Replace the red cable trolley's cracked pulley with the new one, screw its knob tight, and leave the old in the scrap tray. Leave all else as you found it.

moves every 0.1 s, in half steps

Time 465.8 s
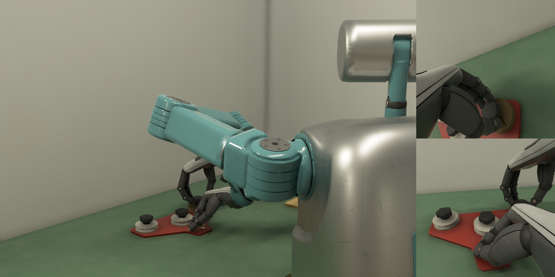C513 R495633580436574479469500595000t518542624i517550625m506545563e605597577 L497627615500600500600500499024t515474624i524434625m506435625e486562554

L500502500500400500500e569516548
L500502500499406502500e570514541
L499502502499424502500
L497502500500448500500t501484496i499508498m500507498
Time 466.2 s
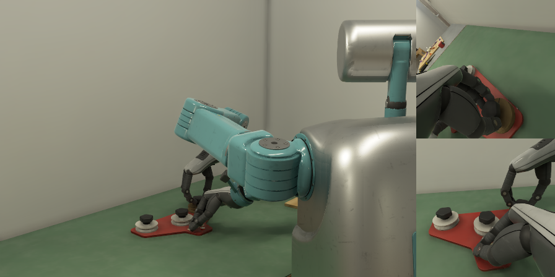C513 R495633580437574479469500595000t518542624i517550625m506545563e605597577 L497627615500600500582501557024t515474624i524434625m506435625e500566563

L497502500500472500500t500496499i500502499m500502499
L497502500500498500500t500501500i500499500m500499500
L499502502500534500500t500501500i500498500m500499500
L499500502500566500500t500501500i500498500m500498500e457470476
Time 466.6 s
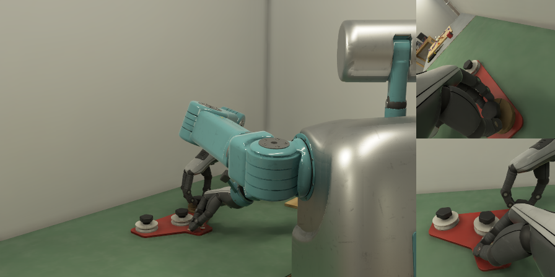C513 R495633580436574479469500595000t518542624i517550625m506545563e606597577 L497627615500600500578500563028t515476624i525432625m506433625e500566563

L497500500500592500500t500502500i500498500m500497500
L497500500501606498500t500506500i500494500m500492500e431458452
L499502502501612498500t500508500i499493500m500491500
L499500502500612500500t500506500m501494500
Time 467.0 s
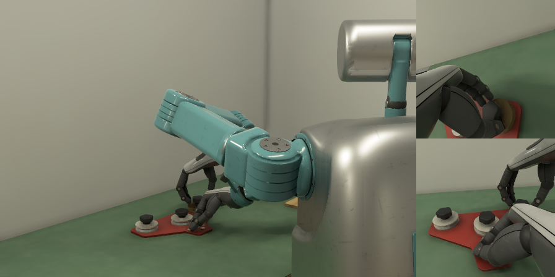C513 R495633580436574479469500595000t518542624i517550625m506545563e606597577 L497627615500600500600500494039t515481624i524427625m506426625e487559553

L500502500500612500500t500502500e426486429
L500500500501612498500
L500500500500612500500e436502424
L499500502500610500500
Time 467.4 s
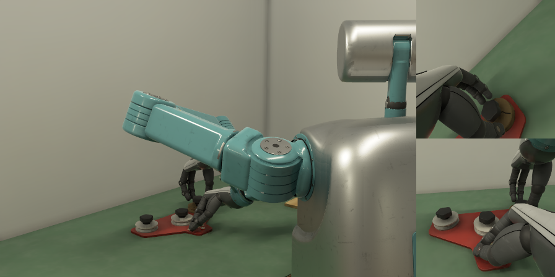C513 R495633580436574479469500595000t518542624i517550625m506545563e606597577 L497627615499600500562501422044t515483624i524424625m507424625e472557538

L497502500500600497500
L497500500500592497500e471506451
L496500502500584497500
L496500505501576498500
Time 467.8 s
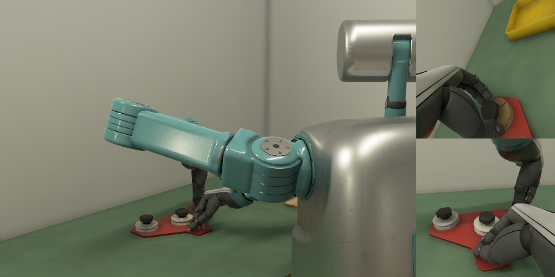C513 R495633580437574479469500595000t518542624i517550625m506545563e606597577 L497627615499600500496500400044t515483624i524424625m507424625e465559527

L496502505501570498500
L496500505500570500500e495546503
L497500503500574500500e498564509
L497502500500578500500t500499500e508566525
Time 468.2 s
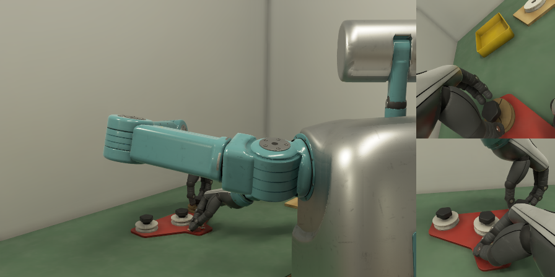C513 R495633580436574479469500595000t518542624i517550625m506545563e606597577 L497627615500600500447500415044t515483624i524424625m507424625e464568528

L499502502500588500500t500494500i500505500m500505500e525562545
L499504502500602500500
L500504500500598500500m500505500
L502500501500582500500t500496500i500505500m500505500
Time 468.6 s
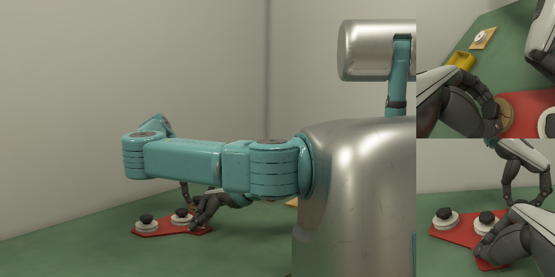C513 R495633580437574479469500595000t518542624i517550625m506545563e606597577 L497628615501600500405501468034t516478624i524429625m507429625e472577540

L502500501500552500500t500496500m500505500
L499500502499522502500i500504500m500505500
L499500502500506503500t499501500i500505500m500505500
L499502502t499500500i501500500m500501500
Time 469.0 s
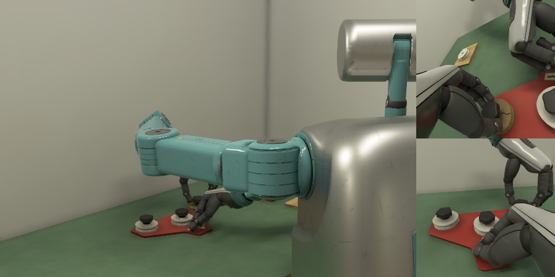C513 R495633580437574479469500595000t518542624i517550625m506545563e606597577 L497627615501600500400501492028t516476625i524433625m507433626e478578547

Lt500489498i499504499m500504498
Lt501478494i499508497m499508496
L496502502499480502500t502472491i498512496m499512495
L499500502500450500500t503475491
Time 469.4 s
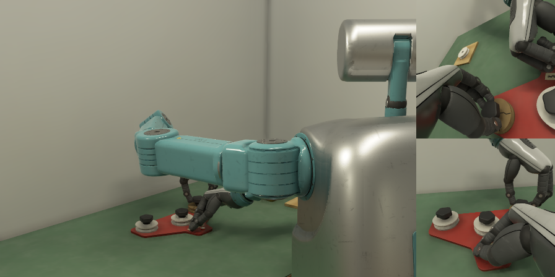C513 R495633580436574479469500595000t518542624i517550625m506545563e606597577 L497627615500600500401500486025t515474624i524434625m506433625e477578546

L499500502500422500500t502483495i498509498m500509497e440492428
L497500500500404500500t502480494i498510497m500510496
L497500500500402500500t502477493i498512497m500512496
L497500500501410498500t502475492i498513496m500513495
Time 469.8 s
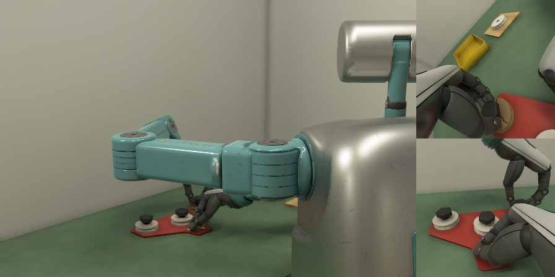C513 R495633580436574479469500595000t518542624i517550625m506545563e606597577 L497627615499600500429499430025t516473624i524433625m506433625e466575530

L497500500501416498500
L499502502500418500500
L500502500500420500500m499513495
L497502500500418500500
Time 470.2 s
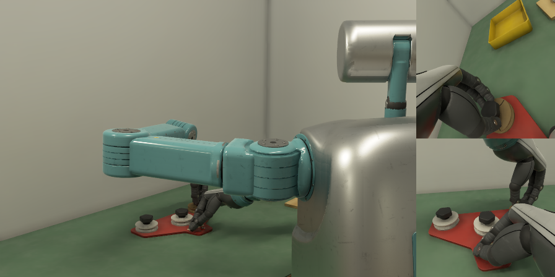C513 R495633580436574479469500595000t518542624i517550625m506545563e606597577 L497627615500600500481500402025t515473624i524433625m507433625e463572525

L497500500500410500500
L497500500500402500500
L499502502500394500500e535494561
L499500502499390502500
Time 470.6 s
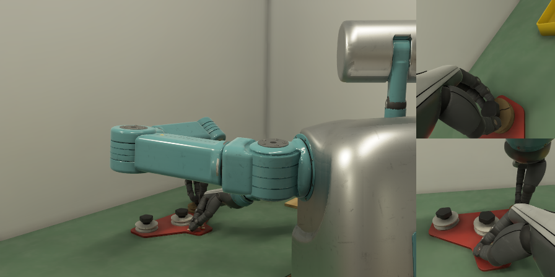C513 R495633580437574479469500595000t518542624i517550625m506545563e606597577 L497627615501600500550500413024t515473624i524433625m506433625e467572533

L496500502499386502500
L496500502500386500500e566504580
L497502500500386500500e571500574
L500502500499388502500e579482570
